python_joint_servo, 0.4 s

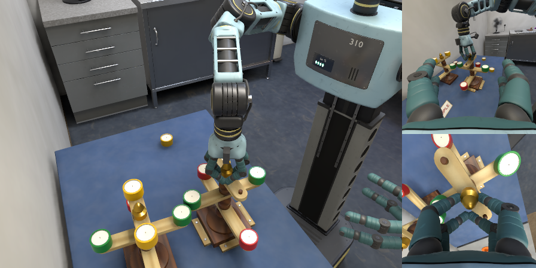R joints 107 0 -118 54 -58 78 95, 560 -1 230, -1 1 -100, -67 75 2, 24, tips 19 -19 130, 19 21 131, -19 4 126, -19 -6 126. L joints 24 52 -4 82 136 -86 8, 498 278 331, 16 -99 -7, -98 -15 -13, 112, tips 19 66 131, 19 -66 131, -19 -66 131, -19 66 131. Torso joints 740. Base. Camera 955 352 808, -51 -57 -65, -74 67 -1
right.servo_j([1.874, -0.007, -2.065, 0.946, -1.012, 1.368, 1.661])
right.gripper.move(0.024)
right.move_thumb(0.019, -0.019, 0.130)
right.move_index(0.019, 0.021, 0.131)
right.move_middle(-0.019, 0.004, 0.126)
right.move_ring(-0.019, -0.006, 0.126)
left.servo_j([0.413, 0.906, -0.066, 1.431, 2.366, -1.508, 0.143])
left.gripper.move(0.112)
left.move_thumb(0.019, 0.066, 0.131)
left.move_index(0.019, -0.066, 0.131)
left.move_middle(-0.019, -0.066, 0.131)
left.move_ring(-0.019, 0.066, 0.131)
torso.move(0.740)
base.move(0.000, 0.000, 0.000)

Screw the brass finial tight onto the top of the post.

right.servo_j([1.960, 0.004, -2.216, 1.008, -0.877, 1.285, 2.673])
right.gripper.move(0.009)
right.move_thumb(0.019, 0.003, 0.121)
right.move_index(0.019, -0.015, 0.112)
right.move_middle(-0.019, -0.014, 0.115)
right.move_ring(-0.019, 0.013, 0.115)
left.servo_j([0.413, 0.905, -0.066, 1.429, 2.366, -1.509, 0.141])
